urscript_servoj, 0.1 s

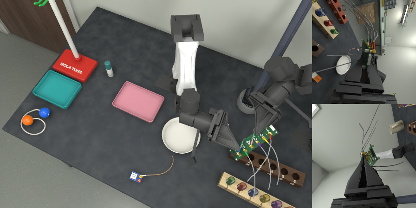R joints 29 -11 154 -73 29 -56, 307 -17 243, -1 99 16, -29 15 -95, 3. L joints 88 -15 115 38 147 -66, 235 29 264, 85 -33 -41, 24 -44 86, 4. Camera 625 -123 1048, -39 -20 -90, -44 90 -1
servoj([0.4997, -0.1833, 2.6895, -1.2762, 0.5123, -0.9825]) # right
rq_move(245) # right
servoj([1.5320, -0.2656, 2.0156, 0.6626, 2.5640, -1.1493]) # left
rq_move(242) # left

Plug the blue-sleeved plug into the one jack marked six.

servoj([0.5003, -0.1833, 2.6921, -1.2761, 0.5117, -0.9790]) # right
rq_move(255) # right
servoj([1.5320, -0.2656, 2.0155, 0.6564, 2.5640, -1.1500]) # left
rq_move(255) # left
